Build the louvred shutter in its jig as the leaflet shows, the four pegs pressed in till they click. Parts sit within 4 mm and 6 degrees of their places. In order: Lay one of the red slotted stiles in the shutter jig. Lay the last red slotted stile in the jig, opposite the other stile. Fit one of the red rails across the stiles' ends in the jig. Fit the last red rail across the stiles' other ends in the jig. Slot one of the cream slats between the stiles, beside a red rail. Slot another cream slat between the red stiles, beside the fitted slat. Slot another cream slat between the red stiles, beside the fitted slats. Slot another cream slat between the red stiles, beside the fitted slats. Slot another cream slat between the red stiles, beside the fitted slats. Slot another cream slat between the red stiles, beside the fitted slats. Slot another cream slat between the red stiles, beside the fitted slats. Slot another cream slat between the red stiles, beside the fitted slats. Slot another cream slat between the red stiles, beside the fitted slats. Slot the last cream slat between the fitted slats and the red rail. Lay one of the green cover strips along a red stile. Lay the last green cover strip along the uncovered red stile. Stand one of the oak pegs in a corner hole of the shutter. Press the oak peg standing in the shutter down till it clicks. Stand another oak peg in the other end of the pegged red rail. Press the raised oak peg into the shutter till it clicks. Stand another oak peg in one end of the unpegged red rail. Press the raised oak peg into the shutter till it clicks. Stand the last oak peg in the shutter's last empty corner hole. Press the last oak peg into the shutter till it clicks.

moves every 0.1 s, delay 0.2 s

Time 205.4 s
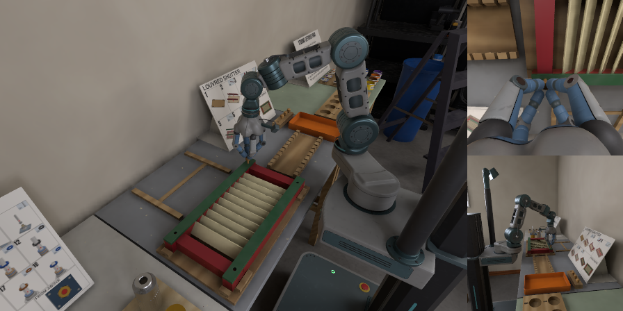C536 R515651458500600499402500482009t500486657i515500657m500514657r485500657e581556452

R500502500t500518489i474500482m500473481r526500482
R500504500t500520487i470500478m500469477r530500478
R500506500t500496502i504500502m500504502r496500502
R500508500t500504498i492500496m500491495r508500496
R501509500t500503499i493500497m500493497r507500497
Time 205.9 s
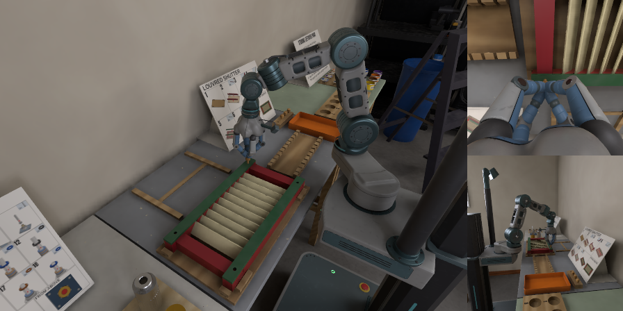C536 R515652458500600499402500482000t500491654i510500654m500509654r490500654e580556452

R501510501t500501500i497500499m500497499r503500499
R501511500
R501513500t500501499
R500513500
R500511500m500496498
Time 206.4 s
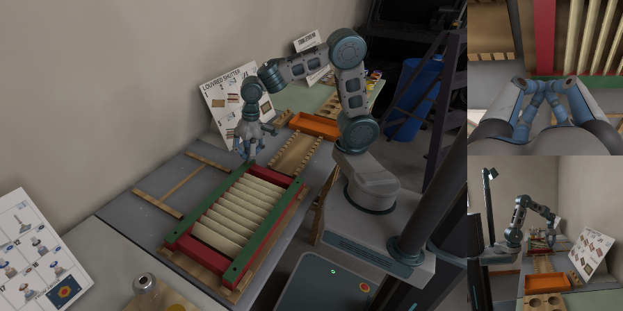C536 R515655458500600499402499482003t500489656i512500656m500510655r488500656e579556452

hold
hold
R501504501
R501501502m500497499
R503495507t500501500i499500500m500499500r501500500
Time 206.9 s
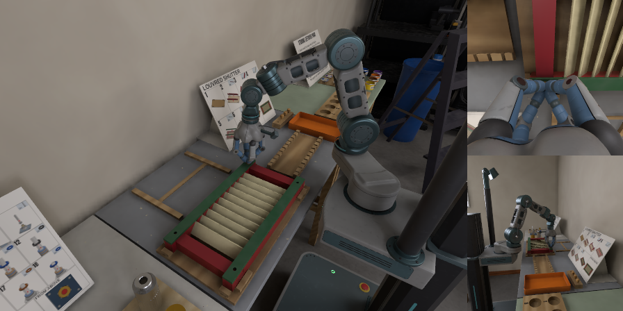C536 R515657458499600499402499482003t500488655i512500655m500510655r488500655e578557452

R507489515t500499500i501500500m500501500r499500500
R512489527t500489501i511500501m500512501r489500501
R516494536t500488501i512500501m500512501r488500501
R518498543t500490501m500511501
R519499547
